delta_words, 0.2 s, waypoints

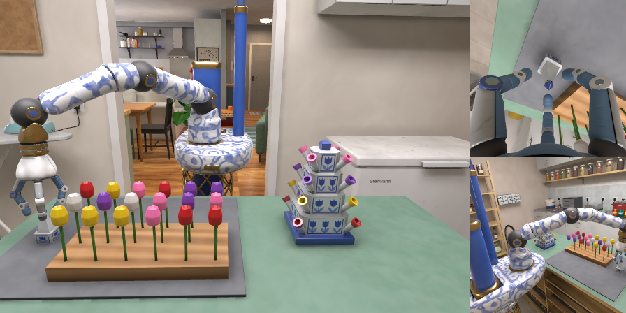R -494 359 693, 1 100 -9, 100 0 4, 55, tips 0 -37 146, 30 18 146, -30 17 146. Base. Camera 452, 0 28 96, 100 -1 0

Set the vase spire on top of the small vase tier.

R right 1 down 31 tipaway 0 close 1t500499501i503501501m497502501 B500500500
